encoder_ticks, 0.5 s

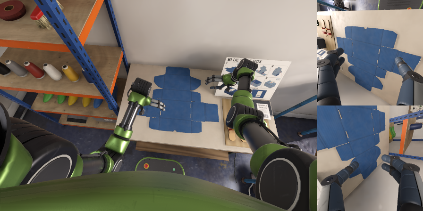R joints 17 35 49 10 -86 -103, 653 -264 210, 6 76 -65, 5 64 76, 53, tips 0 -36 145, 12 34 146, -12 34 146. L joints -16 -1 107 -12 -109 -77, 438 79 216, 1 -47 -88, -2 88 -47, 120, tips 0 69 146, 12 -68 146, -12 -68 146. Torso joints 805. Base. Head 6 65. Camera 95 8 1008, 42 5 -91, 11 -99 0
2238,2450,2600,2158,1072,879,53,0,-36,145,12,34,146,-12,34,146,1869,2032,3267,1909,810,1176,120,0,69,146,12,-68,146,-12,-68,146,805,0,0,2048,2121,2785

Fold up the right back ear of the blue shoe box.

2238,2452,2590,2158,1080,877,53,0,-36,145,12,34,146,-12,34,146,1868,2032,3260,1909,817,1178,120,0,69,145,12,-68,146,-12,-68,146,783,0,0,2048,2121,2785
